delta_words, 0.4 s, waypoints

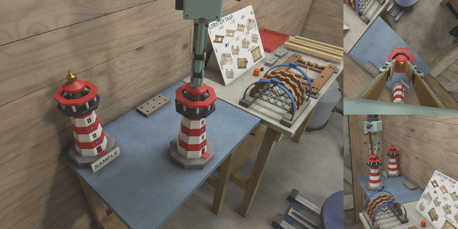R 69 342 584, 0 100 0, -11 0 -99, 37. Camera 664, 0 64 77, 100 0 0

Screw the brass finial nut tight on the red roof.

R down 1 away 1 ccw 38
